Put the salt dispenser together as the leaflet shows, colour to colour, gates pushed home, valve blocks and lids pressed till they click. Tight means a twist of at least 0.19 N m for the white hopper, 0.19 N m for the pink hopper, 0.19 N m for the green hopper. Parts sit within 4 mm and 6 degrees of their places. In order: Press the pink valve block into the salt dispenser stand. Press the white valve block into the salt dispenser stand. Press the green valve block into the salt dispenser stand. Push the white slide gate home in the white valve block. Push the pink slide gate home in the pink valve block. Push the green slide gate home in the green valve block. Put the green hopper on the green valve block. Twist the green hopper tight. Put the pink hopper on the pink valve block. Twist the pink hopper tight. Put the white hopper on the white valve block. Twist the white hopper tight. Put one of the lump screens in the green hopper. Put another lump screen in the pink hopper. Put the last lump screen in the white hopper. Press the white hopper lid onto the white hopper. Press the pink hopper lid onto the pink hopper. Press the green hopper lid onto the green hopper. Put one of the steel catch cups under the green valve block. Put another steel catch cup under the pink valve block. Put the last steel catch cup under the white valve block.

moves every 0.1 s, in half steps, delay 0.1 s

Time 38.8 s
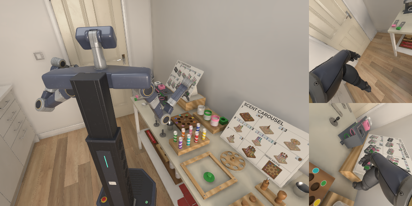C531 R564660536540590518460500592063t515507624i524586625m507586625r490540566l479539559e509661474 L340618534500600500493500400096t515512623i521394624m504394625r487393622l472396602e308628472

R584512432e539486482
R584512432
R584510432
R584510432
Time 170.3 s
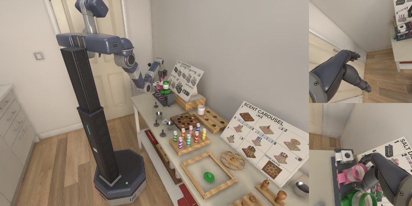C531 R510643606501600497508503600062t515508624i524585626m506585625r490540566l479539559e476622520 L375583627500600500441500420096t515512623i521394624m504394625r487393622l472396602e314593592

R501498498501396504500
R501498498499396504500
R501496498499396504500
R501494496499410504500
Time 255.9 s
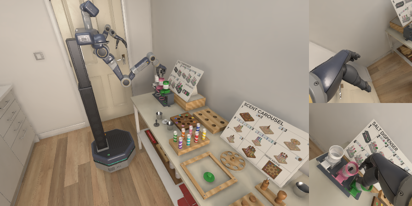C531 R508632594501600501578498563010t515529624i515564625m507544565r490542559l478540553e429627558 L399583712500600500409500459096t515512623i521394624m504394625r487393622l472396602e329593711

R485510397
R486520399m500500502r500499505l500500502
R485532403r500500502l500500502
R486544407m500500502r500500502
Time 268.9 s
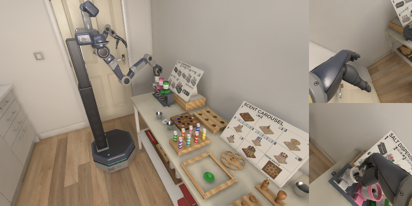C531 R501638628501600503578497563015t515525625i514569626m507543572r490542564l478540559e429625566 L400583712500600500409500459096t515512623i521394624m504394625r487393622l472396602e329593711

R502454448500502500500t501512498i502489498m499500500r500499500l501499499
R506478414498506500500t501519496i502482496m500500497r500500497l501500497
R509496393498508500500t499500500i500500501m500501501r500499501l500500501
R510500387500506502500t500501500i500501501r500499502l500500501
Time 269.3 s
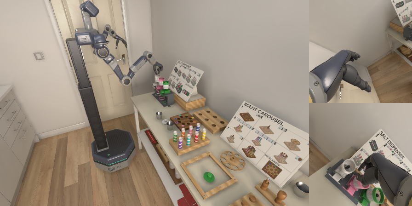C531 R502632612502600502580498560000t516538623i516557624m506543571r490541563l479539557e428626562 L399583712500600500409500459096t515512623i521394624m504394625r487393622l472396602e329593711

R512500388500506502500t499492502i499506502m500500502r500500502l500500502
R512500390498506500500t500496501m500500501r500500501
R508502389498506500500
R508500389500508500500
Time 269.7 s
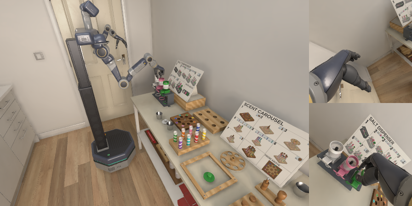C531 R505632587501600502583498556007t515531624i515563625m506544574r490540566l479539559e425628556 L399583712500600500409500459096t515512623i521394624m504394625r487393622l472396602e329593711

R509510391498508500500
R510526397498506500500
R509544403500504502500
R508560407500506500500
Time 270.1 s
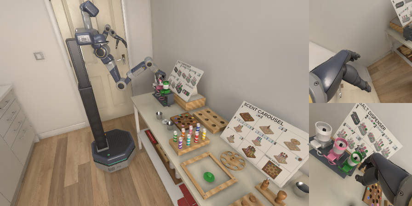C531 R508637565501600502585499552008t515531624i515563625m506544574r490540566l479539559e423629551 L399583712500600500409500459096t515512623i521394624m504394625r487393622l472396602e329593711

R508568414498506500500
R508568416498506500500
R506568414
R506568414500504498500
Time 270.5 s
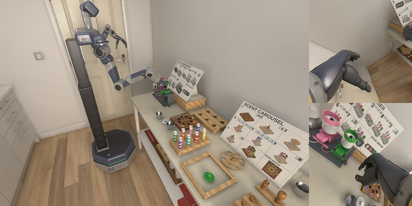C531 R510653546500600501587500549008t515531624i515563625m506544574r490540566l479539559e420630549 L399583712500600500409500459096t515512623i521394624m504394625r487393622l472396602e329593711

R508568416500506498500
R508568416498506500500
R506568414498506500500
R506568414500506500500
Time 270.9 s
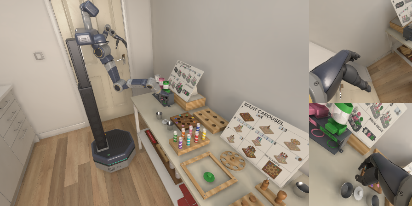C531 R512669527500600501589500545008t515531624i515563625m506544574r490540566l479539559e422629545 L399583712500600500409500459096t515512623i521394624m504394625r487393622l472396602e329593711

R506566416500506498500
R507564418498506499500
R505556429
R504540450498502500500
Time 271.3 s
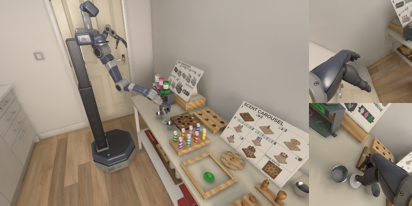C531 R514683509500600501591500542008t515531624i515563625m506544574r490540566l479539559e429625538 L399583712500600500409500459096t515512623i521394624m504394625r487393622l472396602e329593711

R501522471
R499508488500502498500
hold
hold
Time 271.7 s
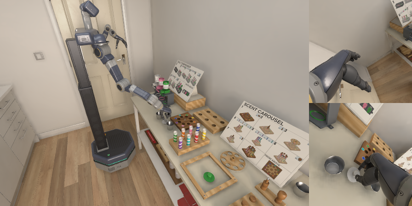C531 R514686505500600500591500541008t515531624i515563625m506544574r490540566l479539559e430624536 L400583712500600500409500459096t515512623i521394624m504394625r487393622l472396602e329593711

hold
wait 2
R498498500
R499498502
hold
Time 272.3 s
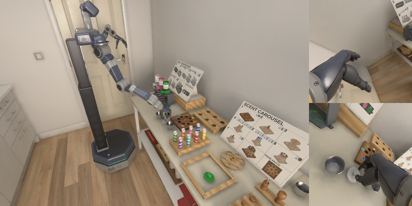C531 R514686506500600500591500541008t515531624i515563625m506544574r490540566l479539559e430624536 L400583712500600500409500459096t515512623i521394624m504394625r487393622l472396602e329593711

hold
R498500499
Rt500496500i500504500
Rt500491500i500509500
hold
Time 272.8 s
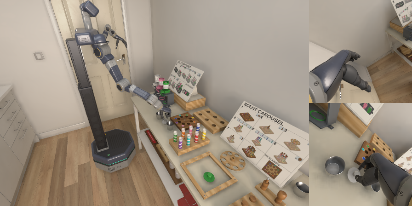C531 R514686506500600500591500541013t515527624i516567625m506544574r490540566l479539559e430624536 L399583712500600500409500459096t515512623i521394624m504394625r487393622l472396602e329593711

hold
hold
hold
R500500498
R500512498
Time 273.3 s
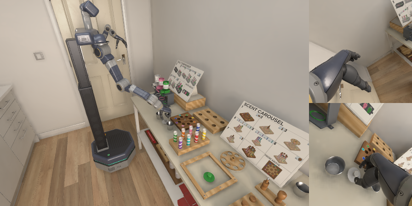C531 R514686506500600500591500541021t515522624i515572626m506544574r490540566l479539559e430624536 L399583712500600500409500459096t515512623i521394624m504394625r487393622l472396602e329593711

R498526499
R498530499
R498526499
R498514499
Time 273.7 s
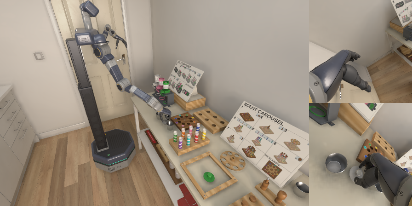C531 R514692506500600500591500541021t515522624i515572626m506544574r490540566l479539559e431623535 L400583712500600500409500459096t515512623i521394624m504394625r487393622l472396602e329593711

hold
R498500500
hold
Rt500505500i499496500
Ri499495500
Rt500505500i500495500
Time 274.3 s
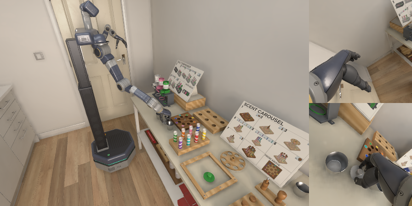C531 R514693506500600500591499541018t515524624i515570626m506544574r490540566l479539559e431623535 L399583712500600500409500459096t515512623i521394624m504394625r487393622l472396602e329593711

Rt500505500i500494500
Rt500504500i501494500
Rt500504500i501493500
Rt500499500i501493500
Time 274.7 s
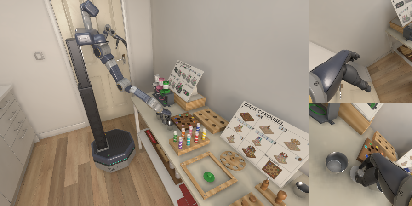C531 R514693506501600500591499541011t515528625i515565626m506544574r490540566l479539559e431623535 L399583712500600500409500459096t515512623i521394624m504394625r487393622l472396602e329593711

Ri501492500
Rt500504499i500494498
Rt501514497i501491497m500500498r500500498l500500499
Rt502521494i502486494m500500497r500500497l501500497
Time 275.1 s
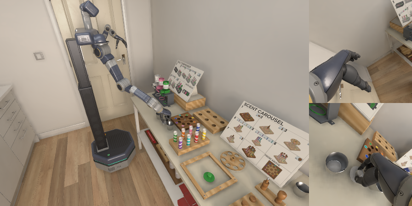C531 R514693506501600500591499541010t515527625i515560626m506544574r490540566l479539559e431623535 L399583712500600500409500459096t515512623i521394624m504394625r487393622l472396602e329593711

Rt502522493i503484494m500500497
R500498500t502520494m500500497r500500497l501501497
R500482500t502517495i503485494m500500497r500500497
R499462506t502515496i502486495m500500497l500500498
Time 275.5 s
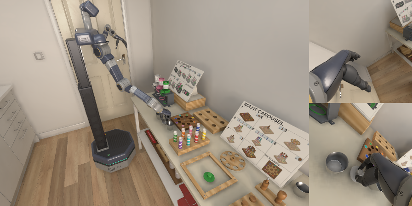C531 R514692506500600500591500541008t515529624i516561626m506544570r490540562l479540556e431623535 L399583712500600500409500459096t515512623i521394624m504394625r487393622l472396602e329593711

R495436524498498500500t501510498i500491498m500500497r500500497l500500498
R492420545t501509498i500492498m500500497l500500498
R492418562500496500500t501510497i501491497m500500497r500501497l500501498
R491424574t501512497i502488496m500500497l500501498
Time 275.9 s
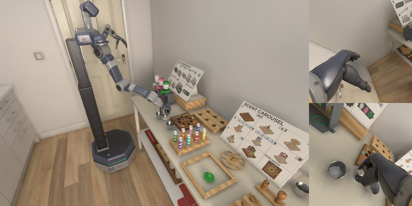C531 R513678513500600499591500542008t515529625i515562626m506544566r491540559l479540553e426627541 L399583712500600500409500459096t515512623i521394624m504394625r487393622l472396602e329593711

R491428580502494501500t501514496i502487495
R491432582502494501500t502515496i503485495m500501498r499501499l500501499
R491434582502494500500t502517495i503484495l500501499
R490436585502494500500t502519494i503483494r499501499
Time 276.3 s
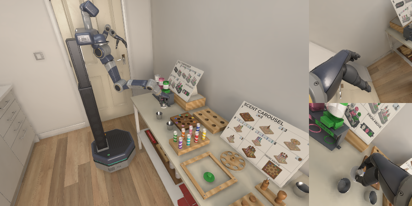C531 R511662531500600499589500545008t515530624i516561626m507545563r490541557l478542551e421630546 L399583712500600500409500459096t515512623i521394624m504394625r487393622l472396602e329593711

R492434584500494502500r500502499
R492434584500494502500i502482493
R491434582
R489436583502496500500
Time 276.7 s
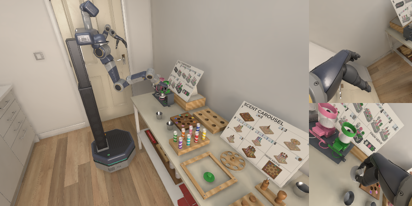C531 R509648550500600499587500549008t515530624i516561626m507545563r490543556l478542551e421630550 L399583712500600500409500459096t515512623i521394624m504394625r487393622l472396602e329593711

R489436583502494500500
R491436582500494502500
R492436584500494502500
R490442587500494500500
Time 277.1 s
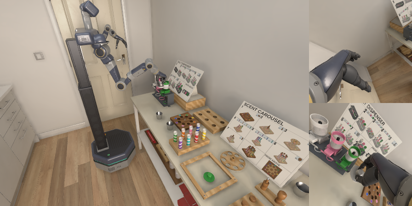C531 R507634569500600500585500552008t515530624i515561626m507545563r490543556l478542551e427628553 L399583712500600500409500459096t515512623i521394624m504394625r487393622l472396602e329593711

R490462593500494500500t502515496i502485495
R489480599500494500500t502510497i502490497
R488494602502494500500t501509498i501492498
R486502604502492500500
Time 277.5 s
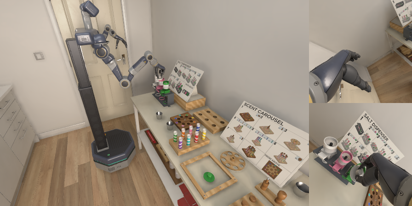C531 R505626590500600499583500556009t515529624i516561626m507545563r490543556l478542551e430626559 L399583712500600500409500459096t515512623i521394624m504394625r487393622l472396602e329593711

R488506604502492500500
R488510602500494500500r500500501
R489516599500494500500
R490520593502494500500
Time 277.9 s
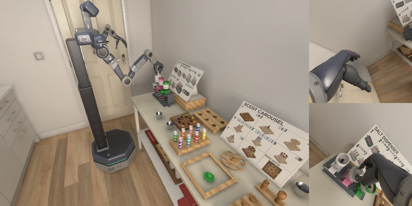C531 R502628614499600499580501560009t515530625i515562626m507545563r490543556l478542551e432624565 L399583712500600500409500459096t515512623i521394624m504394625r487393622l472396602e329593711

R490520570502496500500i502490497
R492514545t501512497i502488496r500500499
R496506519t501510498i502490497
Rt501509498i501491498
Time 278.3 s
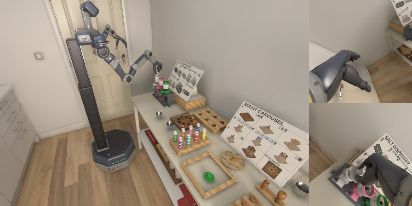C531 R501632628499600500578501562009t515529625i516561626m507545563r490543556l478542551e432623569 L399583712500600500409500459096t515512623i521394624m504394625r487393622l472396602e329593711

R499500496502498500500
Ri501491497
R499500496500500500500m500500501l500500501
hold
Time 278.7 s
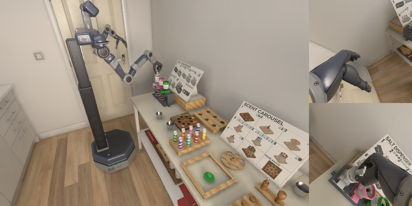C531 R501633629500600500578500563009t515529625i516561626m507545563r490543556l478542551e432623569 L399583712500600500409500459096t515512623i521394624m504394625r487393622l472396602e329593711

R499500496
R499502496501500498500
R497506497503500497500
R498506499506500499500
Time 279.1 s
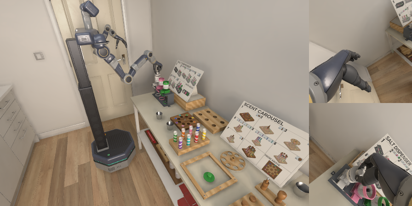C531 R501633628500600501578499563009t515529625i516562626m507545564r490543556l478542552e431624568 L399583712500600500409500459096t515512623i521394624m504394625r487393622l472396602e329593711

R500508498
R499512496
R499516496
R498516499
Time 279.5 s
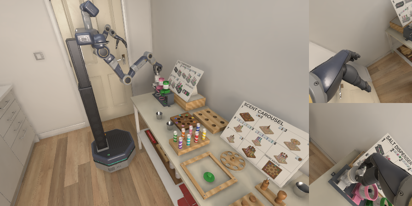C531 R501636629501600503578498563009t515529625i516561626m507545564r490543556l478542552e429625567 L399583712500600500409500459096t515512623i521394624m504394625r487393622l472396602e329593711

R498516499
R498520499t501511497i501490497m500500499
R500520498t501513496i502488496l501500500
R500520498t501514496i502486496
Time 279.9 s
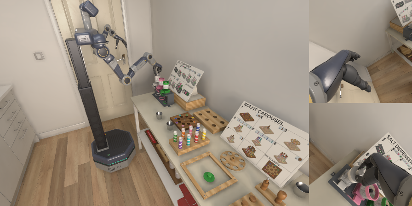C531 R501636628501600503578497563009t515529624i515561626m507545563r490543556l478542552e429625567 L399583712500600500409500459096t515512623i521394624m504394625r487393622l472396602e329593711

Rt502516495i503485495l500500499
Rt502518495i503482494
R498518499
R498512499
R498506499
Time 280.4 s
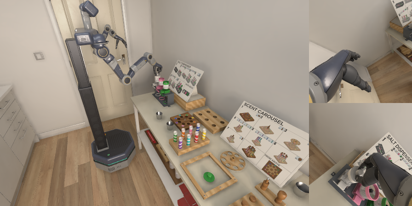C531 R501636629501600503578497563008t515529624i515561626m507545563r490543556l478542551e430625567 L399583712500600500409500459096t515512623i521394624m504394625r487393622l472396602e329593711

R498498499
R498494499
R498492499
Rt502517495i503484494
